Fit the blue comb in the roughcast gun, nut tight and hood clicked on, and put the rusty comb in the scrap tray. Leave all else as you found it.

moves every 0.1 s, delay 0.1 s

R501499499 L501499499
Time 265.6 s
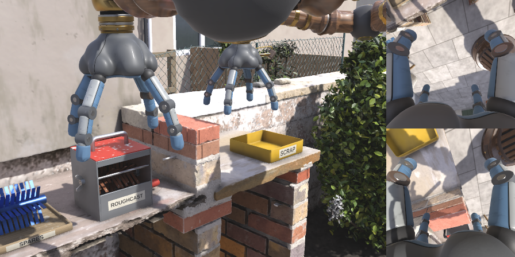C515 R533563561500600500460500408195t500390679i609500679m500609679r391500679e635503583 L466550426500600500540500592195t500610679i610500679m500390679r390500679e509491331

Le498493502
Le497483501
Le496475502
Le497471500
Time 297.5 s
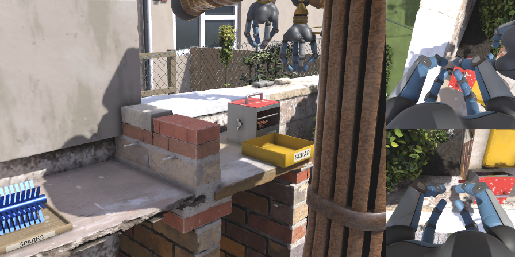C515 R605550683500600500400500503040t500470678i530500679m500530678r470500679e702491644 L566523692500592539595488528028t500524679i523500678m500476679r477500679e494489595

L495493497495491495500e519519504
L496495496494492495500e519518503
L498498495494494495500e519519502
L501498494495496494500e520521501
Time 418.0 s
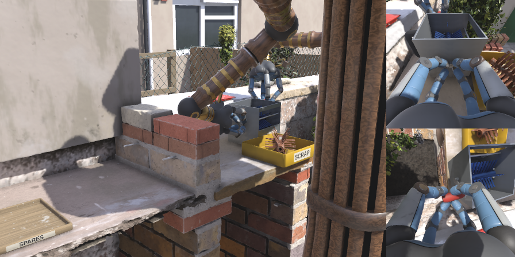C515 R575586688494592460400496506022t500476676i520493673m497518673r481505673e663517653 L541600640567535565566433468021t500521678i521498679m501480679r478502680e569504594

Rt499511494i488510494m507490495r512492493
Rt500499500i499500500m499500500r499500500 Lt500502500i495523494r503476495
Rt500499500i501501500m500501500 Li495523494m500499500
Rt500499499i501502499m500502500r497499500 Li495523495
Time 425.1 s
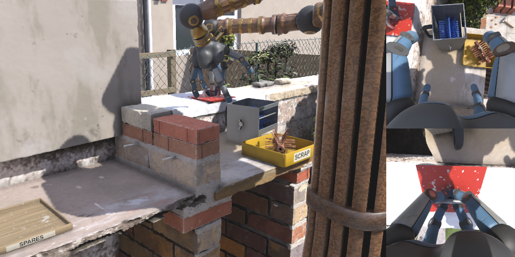C515 R516579703500600500400500502002t500489680i509500681m499510681r490499680e610501658 L523555620539582542591459495192t500606679i606500679m500394679r394500679e593462587

R500494499
R500487498e497491502
R502475496 L500499498
R506466491
R518474479500498500500
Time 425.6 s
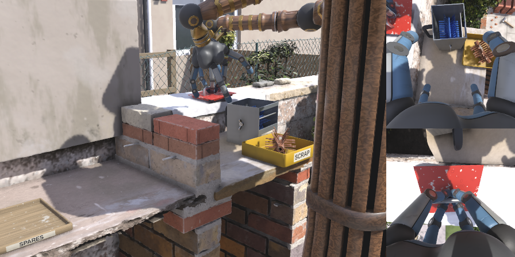C515 R517572703500600501400500502002t500489680i509500681m499510681r490499680e613496660 L523555621539582542591459495192t500606679i606500679m500394679r394500679e594462587

R529489467500497500500e539505506
R536497462499496500500e544509504
R536499460499496500500e544511501
R536500459499496499500e540511499
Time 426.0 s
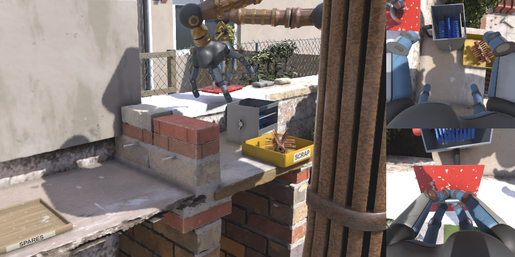C515 R530567689499600501400499497002t500489680i509500681m499510681r490499680e634499662 L523555620539582542591459495192t500606679i606500679m500394679r394500679e593462587

R536500459499496499500e539511497
R535499460499496499500e537509496
R535499460498496499500e535507495
R534500462498496499500
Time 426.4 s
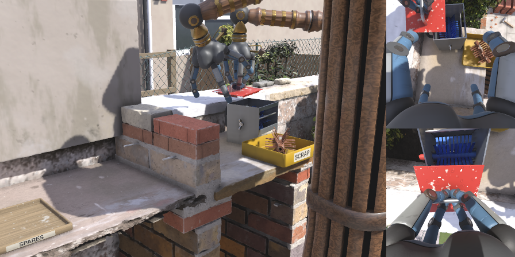C515 R546567672499600502400500491002t500489680i509500681m499510681r490499680e652503660 L523555620539582542591459495192t500606679i606500679m500394679r394500679e593462587

R530503466499497499500
R518506478
R506508491
hold
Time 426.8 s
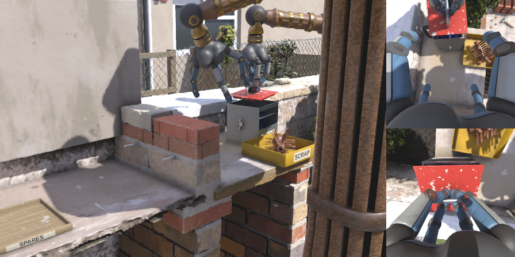C515 R557569660499600502401500488002t500489680i509500681m499510681r490499680e661507658 L523555620539582542591459495192t500606679i606500679m500394679r394500679e593462587

R499501499499499499500
hold
hold
R500500499499501501500
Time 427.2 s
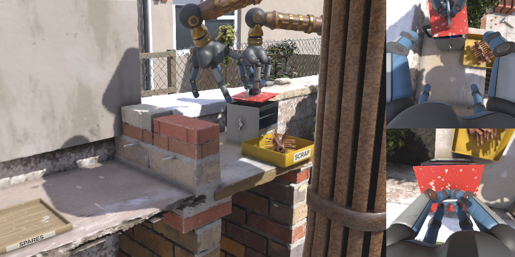C515 R557570660500600501401500487002t500489680i509500681m499510681r490499680e660507658 L523555620539582542591459495192t500606679i606500679m500394679r394500679e593462587

R500501499498501502500
R499502499497500504500
R499503499496500505500
R500505499
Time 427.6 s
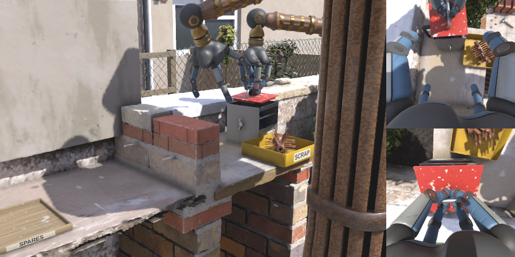C515 R557571660496600497401496488002t500489680i509500681m499510681r490499680e663510656 L523555620539582542591459495192t500606679i606500679m500394679r394500679e593462587

R500506499499500502500
R499507498e502503498
R500508498
R500507499
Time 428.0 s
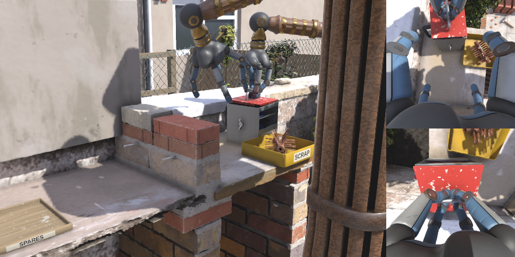C515 R557575660493600495401493488002t500489680i509500681m499510681r490499680e665512655 L523555620539582542591459495192t500606679i606500679m500394679r394500679e593462587

R500507499
R500508499
R500511499
R500512499
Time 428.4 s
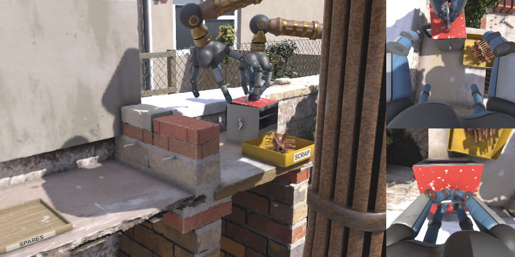C515 R557576660493600495401492488002t500489680i509499681m500510680r490499680e665513654 L523555620539582542591459495192t500606679i606500679m500394679r394500679e593462587

R500514499
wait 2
R500515499
R500517499
R500518499
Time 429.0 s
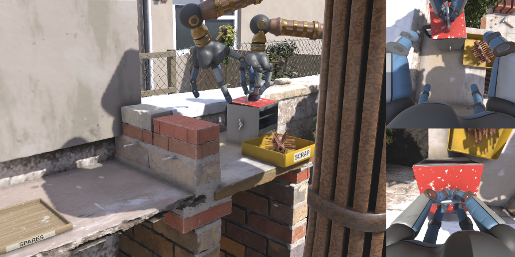C515 R557576660493600495401492488002t500489680i509499681m500510680r490499680e665513654 L523555620539582542591459495192t500606679i606500679m500394679r394500679e593462587

R500519499
hold
hold
R500514499
R500509499
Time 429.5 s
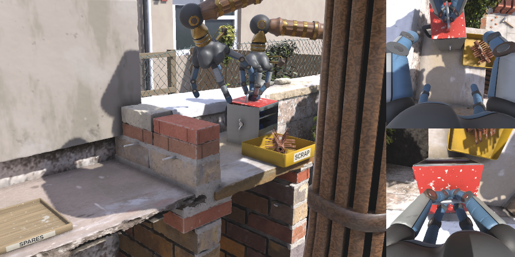C515 R557576660493600495401492488002t500489680i509499681m500510680r490499680e665513654 L523555620539582542591459495192t500606679i606500679m500394679r394500679e593462587

R500503499
R500499498
R500498498
hold
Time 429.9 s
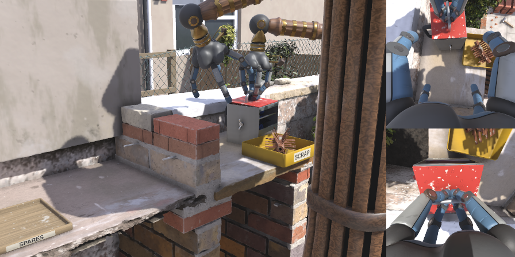C515 R557576661493600495401493488002t500489680i509499681m500510681r490499680e665513654 L523556621539582542591459495192t500606679i606500679m500394679r394500679e593462587

hold
hold
hold
R500500499
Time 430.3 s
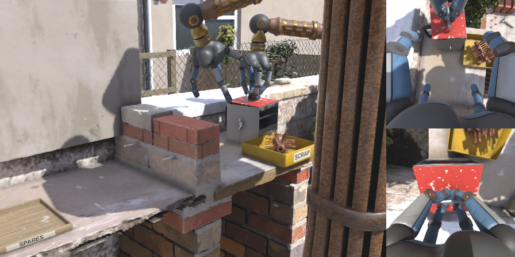C515 R557576660493600495401493488002t500489680i509499681m499510681r490499680e665513654 L523555620539582542591459495192t500606679i606500679m500394679r394500679e593462587

R499501499
R499501499
R499500498
R500501498
